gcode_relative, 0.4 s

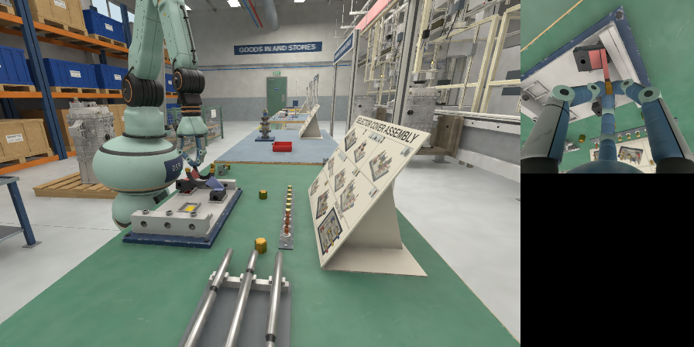R 251 -184 923, 1 -6 -100, 86 51 -2, 2, tips 0 -9 144, 9 8 146, -5 4 143. Base. Camera 572 -918 1120, -14 95 -29, 99 14 -2

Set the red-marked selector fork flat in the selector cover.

G91 G1 X5.0 Y-1.9 Z11.5 A0.3 B0.2 C1.6 S1.5
M100 (thumb) 0.0 -4.6 3.3
M100 (index) 5.1 1.1 5.4
M100 (middle) -6.8 6.1 6.9
